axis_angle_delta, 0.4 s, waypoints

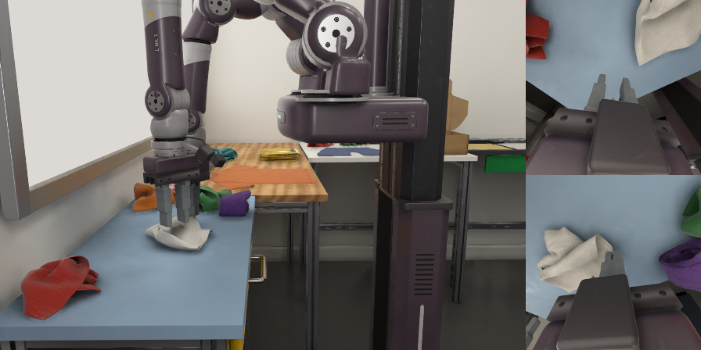R 366 -71 840, 2 5 -100, -39 -92 -5, 2. L 358 171 893, -1 0 -100, -71 -71 1, 28. Base. Camera 183 993 1136, 0 -98 -19, -100 0 -1

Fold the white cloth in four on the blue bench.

right position: -0.2 -0.7 0.0; rotation: -0.88 0.47 0.06 0.4; gripper: 0.3
left position: 0.0 0.0 0.0
base: 0.0 0.0 0.0
